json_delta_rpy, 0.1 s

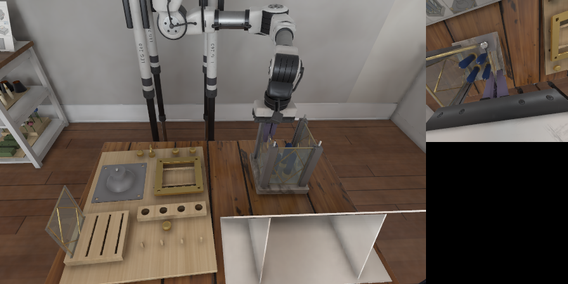R 651 289 176, 1 0 -100, -5 -100 0, 3. Base. Camera 1183 65 646, -74 8 -67, 8 100 3

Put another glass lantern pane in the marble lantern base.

{"arm": {"position": {"x": 0.1, "y": -0.1, "z": -0.7}, "grip": 0.18}}
